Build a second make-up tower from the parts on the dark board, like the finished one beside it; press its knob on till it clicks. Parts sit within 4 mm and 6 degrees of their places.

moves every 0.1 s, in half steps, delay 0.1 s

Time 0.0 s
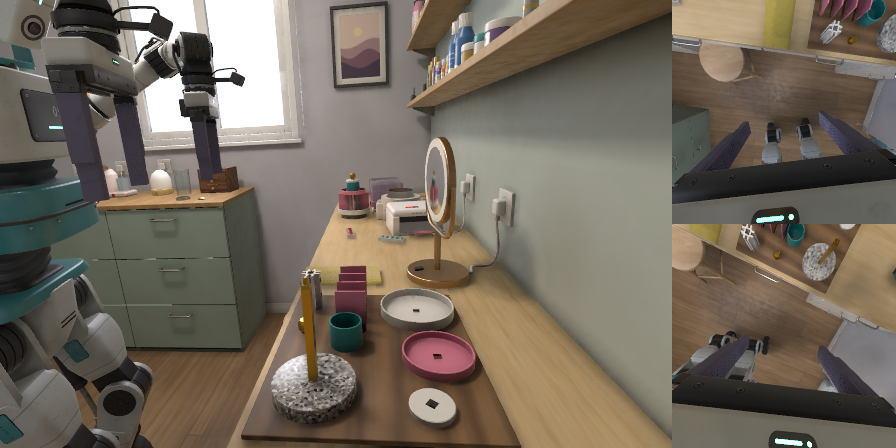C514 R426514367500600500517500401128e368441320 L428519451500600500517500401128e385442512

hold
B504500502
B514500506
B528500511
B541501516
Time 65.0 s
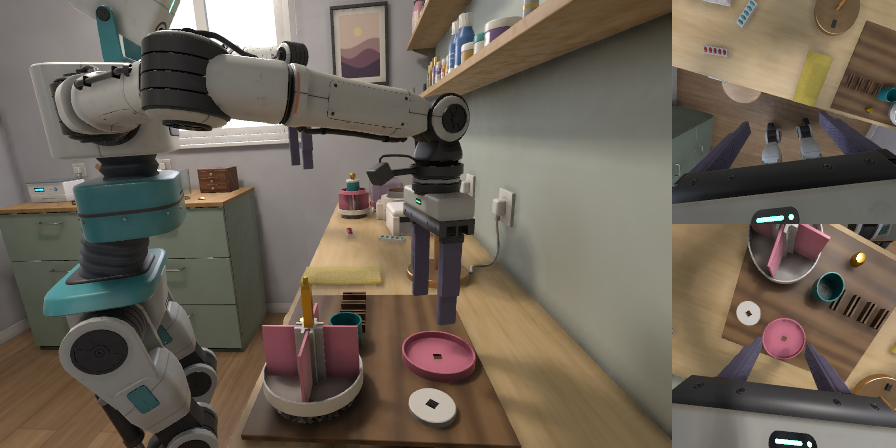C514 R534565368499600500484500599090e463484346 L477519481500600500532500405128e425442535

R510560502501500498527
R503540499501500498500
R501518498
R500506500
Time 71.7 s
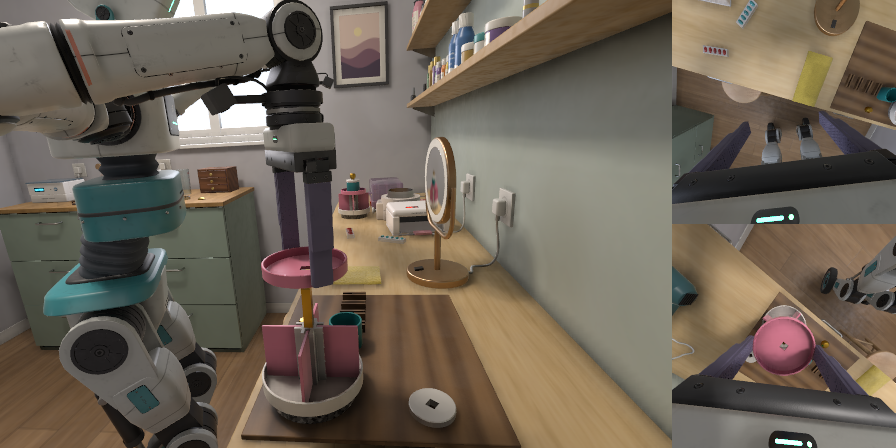C514 R488540354500600500460500591108e423486321 L477519481500600500532500405128e425442535

R498518499
R498522499
R500522500
R500520500
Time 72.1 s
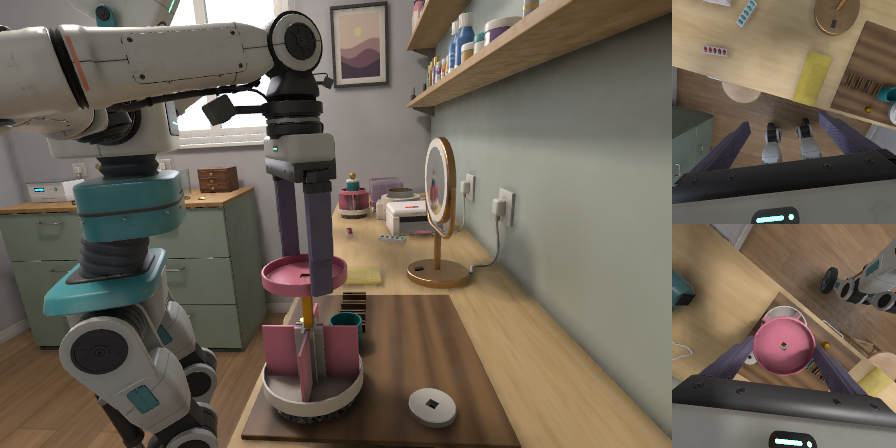C514 R488543354500600500460500591108e422486320 L477519481500600500532500405128e425442535

R500520500
R500532500
R500544500503500499500
R500548500
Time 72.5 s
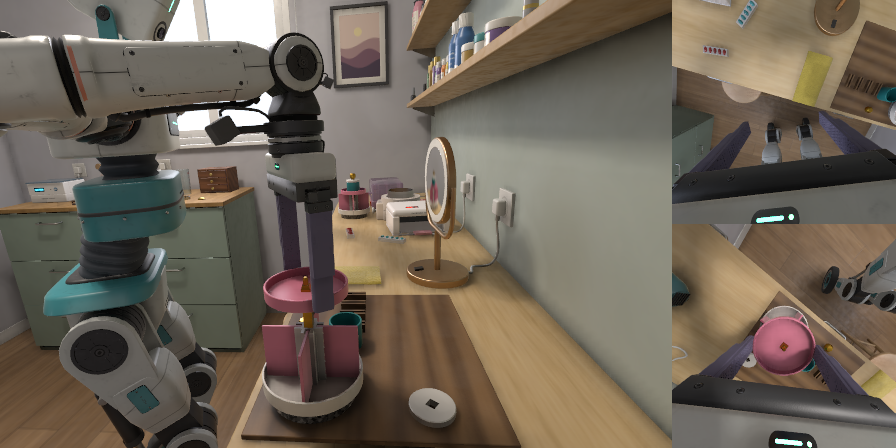C514 R488549354500600500460500591108e421486320 L477519481500600500532500405128e425442535

R500544500
R500534500
R500520500
R500508500
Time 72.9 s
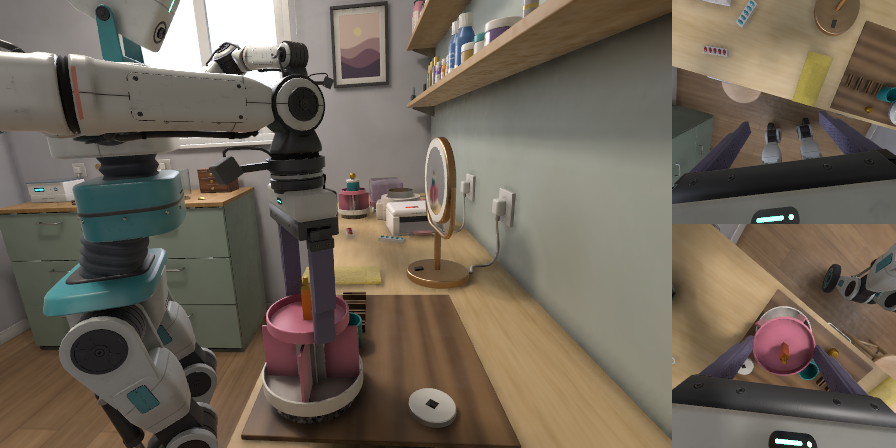C514 R488559354500600501460499591108e421486320 L477519481500600500532500405128e425442535

hold
R500500500
hold
R500500500500500500514
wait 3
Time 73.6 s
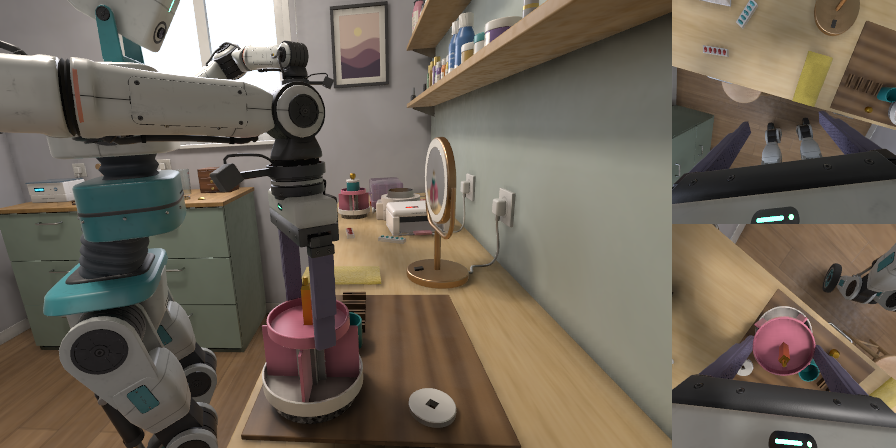C514 R488560354500600501460499591108e421486320 L477519481500600500532500405128e425442535

hold
hold
R500482500
R503464503
R510446523
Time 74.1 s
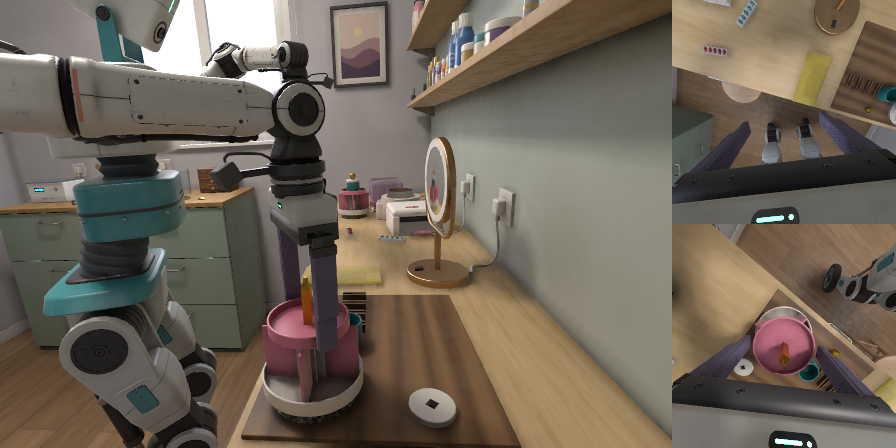C514 R488557354500600501460499591122e421486320 L477519481500600500532500405128e425442535

R520440547499496502460
R534468571497492501460
R542504590498490499460
R539536586500490500500
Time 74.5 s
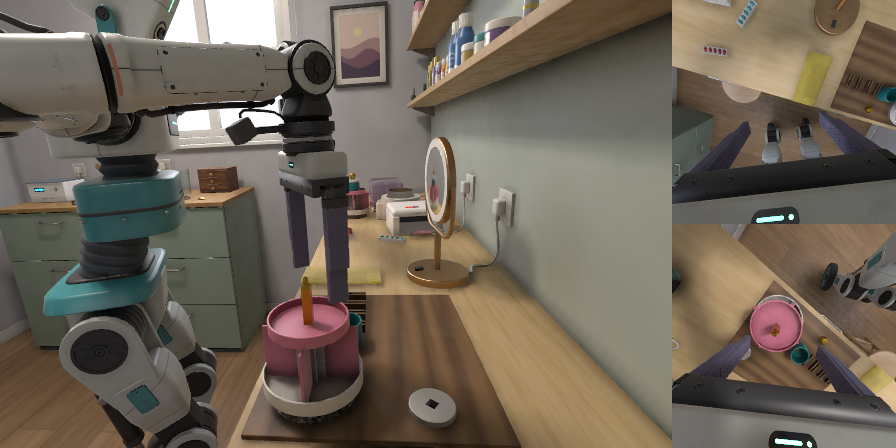C514 R494548366500600500456500590120e435483325 L477519481500600500532500405128e425442535

R534554573500490500462
R523568552501494498500e547496527 Le500500500
R514576531
R508564512
